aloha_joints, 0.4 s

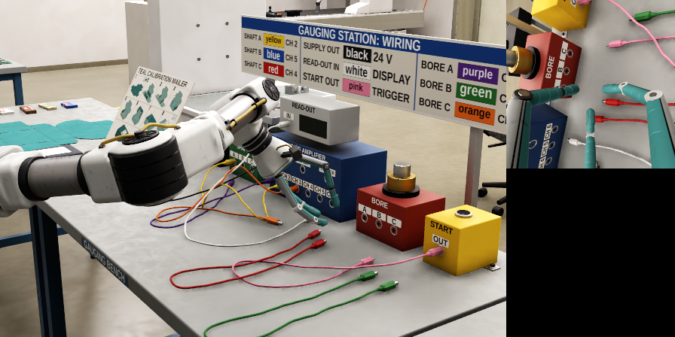R joints 122 54 -97 98 -113 73 60, 764 -271 931, 65 -12 -75, -73 18 -66, 43, tips 0 -28 199, 24 14 199, -24 14 199. Torso joints 182. Base. Camera 62 -1521 1447, 38 88 -28, 92 -40 -1
[2.123, 0.936, -1.697, 1.703, -1.971, 1.267, 1.052, 0.25, 0.000, -0.028, 0.199, 0.024, 0.014, 0.199, -0.024, 0.014, 0.199, 0.182, 0.000, 0.000, 0.000]

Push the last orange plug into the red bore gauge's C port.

[2.130, 0.655, -1.671, 1.730, -1.948, 1.543, 1.462, 0.25, 0.000, -0.028, 0.199, 0.024, 0.014, 0.199, -0.024, 0.014, 0.199, 0.183, 0.000, 0.000, 0.000]
